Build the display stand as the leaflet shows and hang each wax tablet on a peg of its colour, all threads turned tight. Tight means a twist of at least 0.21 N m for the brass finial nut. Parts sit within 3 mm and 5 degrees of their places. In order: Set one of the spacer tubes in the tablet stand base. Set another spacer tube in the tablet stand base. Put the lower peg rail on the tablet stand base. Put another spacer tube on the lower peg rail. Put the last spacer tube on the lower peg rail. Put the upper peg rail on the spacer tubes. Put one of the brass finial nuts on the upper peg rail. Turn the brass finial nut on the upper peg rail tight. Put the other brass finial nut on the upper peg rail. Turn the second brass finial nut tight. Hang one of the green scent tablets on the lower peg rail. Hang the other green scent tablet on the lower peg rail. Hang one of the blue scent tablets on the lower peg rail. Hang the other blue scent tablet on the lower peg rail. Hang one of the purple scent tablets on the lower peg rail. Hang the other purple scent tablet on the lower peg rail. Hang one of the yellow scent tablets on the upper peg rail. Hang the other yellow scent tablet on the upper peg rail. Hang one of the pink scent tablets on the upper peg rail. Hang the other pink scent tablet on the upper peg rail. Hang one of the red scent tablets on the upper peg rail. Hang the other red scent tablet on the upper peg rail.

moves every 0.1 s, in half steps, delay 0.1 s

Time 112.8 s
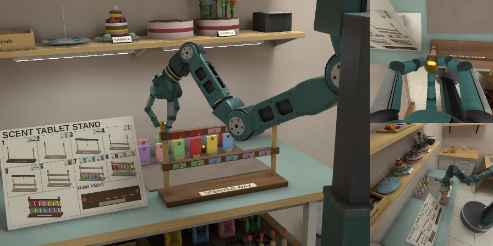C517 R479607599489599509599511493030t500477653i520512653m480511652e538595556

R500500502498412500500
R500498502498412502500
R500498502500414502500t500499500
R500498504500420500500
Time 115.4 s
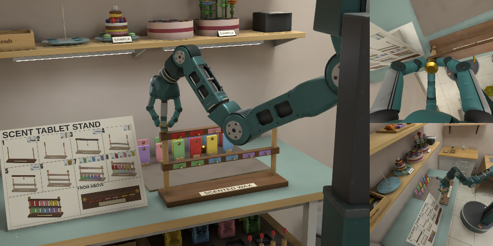C517 R479607599493599512586512451025t500480652i518510652m482511652e536596552

hold
R502498496500488500500t500506498i493496497m507496497
R502498496500470500500t500501499i498499499m502499499
R502498498500446498500t500499500i501500500m499500500
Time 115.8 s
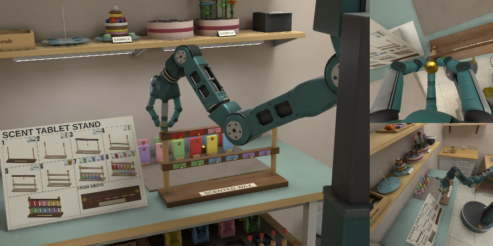C517 R479607599492599512588512454026t500479652i518511652m482511652e536597552

R502498498500424498500t500499500i501501500m498501500
R502500500498412500500t500498500i501501500m498501500
R502500502498410502500t500498499i501501499m497502500
R502500504498410502500m498501500
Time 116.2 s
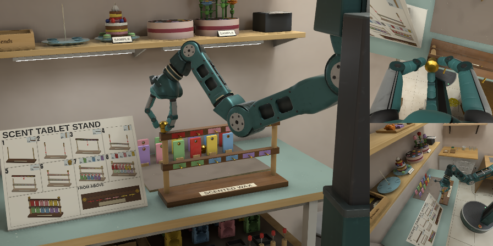C517 R479607599488599506599511513031t500477653i521512653m480511652e539593559

R500500502500412500500t500499500
R500498502500416500500
R500498502498422500500
R500500502498438502500t500505500i496498500m504498500
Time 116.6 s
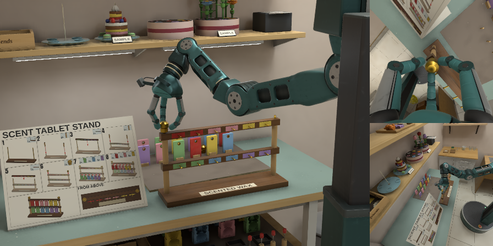C517 R479607599487599497571511570033t500475652i522512652m479512652e539580566

R500500500500458502500
R500500500500486500500t500505500
R500500498500514498500t500501500i499500500m501500500
R500502498500542500500t500504498i495497498m505497498
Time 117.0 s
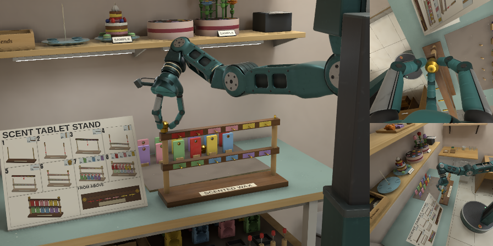C517 R479606599488599493553512584028t500479653i520512653m481511653e537567569

R500502498500564500500t500506497i491495496m508496496
R502500498500576500500t500506497m508495496
R502500498500584500500t500505498m507496497
R500500498500588500500
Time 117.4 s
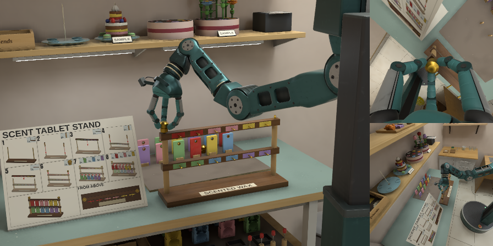C517 R479607599487599499582512556026t500480652i520511652m482510652e539583565

R500500498500588500500t500506497i491495495m508496496
R502500496500588500500t500505498i492495496m507496497
R502500496500590500500t500506498i491495496m508496497
R500498498500578500500t500508497i490494495m508495496
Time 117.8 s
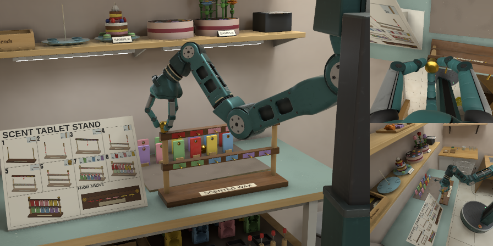C517 R479607599488599507599512493026t500480652i519511652m482510652e539594558

R502498496502554498500i489494495m509495496
R502498498502524498500t500504498i494496498m505497498
R502498498500496498500t500501500i499500500m501500500
R504498498500466498500t500499500i501500500m499500500
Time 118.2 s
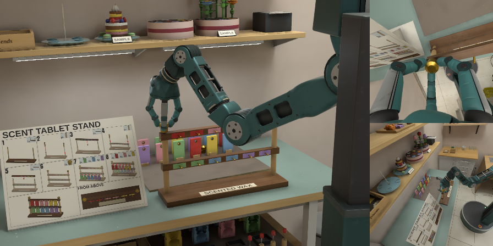C517 R479607599492599512588512455026t500480652i520511652m482510652e536597552

R504500500500436500500t500498500i501501500m498501500
R504500500498416500500t500498500i502501500m498501500
R502500502498410500500m498501500
R500500502498412500500
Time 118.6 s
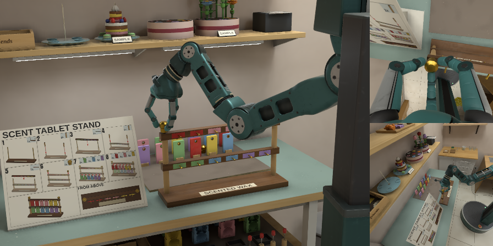C517 R479607599488599507599511503031t500476653i521512653m480511652e539594557

R500500502498412500500t500499500i499500500
R500498502500414502500m499501500
R500498502500418502500i500500499
R500500502500426500500t500504500i497498500m502499501
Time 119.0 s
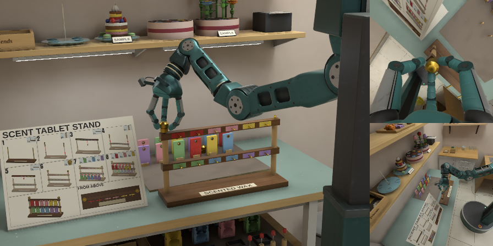C517 R479607599486599498577512563033t500476653i522512653m479512652e539583565

R500500502500444500500t500506500i496498500m503498501
R500500500500468500500m504498500
R500500498500498500500t500502499i498499499m502499499
R500500498500524500500t500504498i494497497m506497497
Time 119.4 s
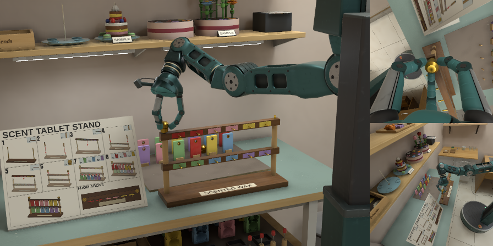C517 R479607599488599494551512585028t500479653i520512653m481511653e537567569

R502500500500550500500t500506497i492495496m508495496
R502500498500570500500
R502500498500582500500
R502500496500586500500t500506497i491495496m508496496
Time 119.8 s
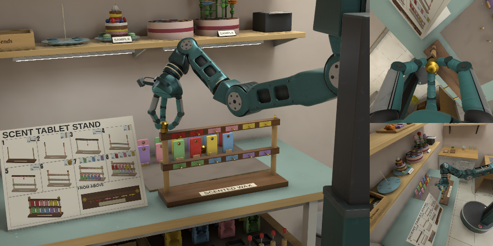C517 R479607599486599499581512557026t500480652i519511652m482511652e539580566

R502500496500588500500t500507497i490494496m509495496
R500500496500588500500t500508496i489494494m510495495
R500498496500588500500i489494495
R500498496500588500500
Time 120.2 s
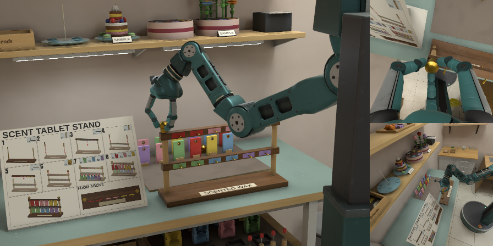C517 R479607599488599507599512495026t500480652i519511652m482510652e539593559

R500498498500570500500m509495496
R502498498502544500500t500507497i491495496m508496497
R502498498502512498500t500503499i496498499m503498499
R502498498500484498500t500499500i501500500m499500500
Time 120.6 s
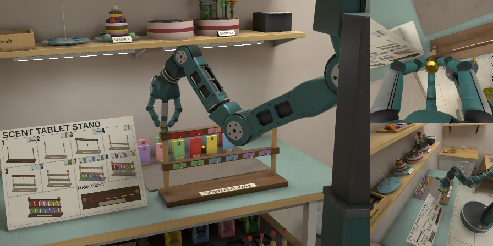C517 R479607599492599512588513454026t500480652i519511652m482510652e536597552

R504498498498452498500t500499500
R504500498500426498500t500499500i502501500m498501500
R502500502500414500500t500499500m498501500
R502500502498412500500i502501500
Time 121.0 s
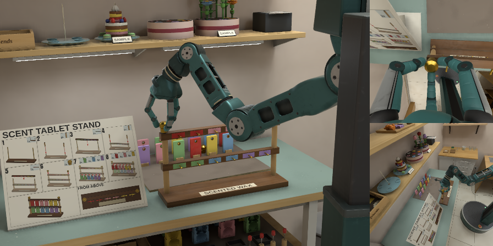C517 R479607599489599509599511492030t500477653i521512652m481511652e538595556

R502498502498412502500
R500498502498412502500i500500499
R500500502500414500500t500499500i499500500m499501500
R500500504500420500500
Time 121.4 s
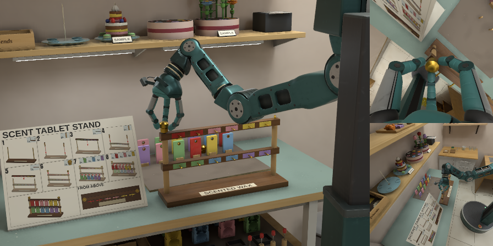C517 R479607599487599500587512548032t500477653i522513652m480512652e540585564

R498498502500434500500t500505500i497498501m504498501
R498498500500452500500i496498500m504498500
R500500500500480500500i496497500
R502502500500508500500t500502499i497499499
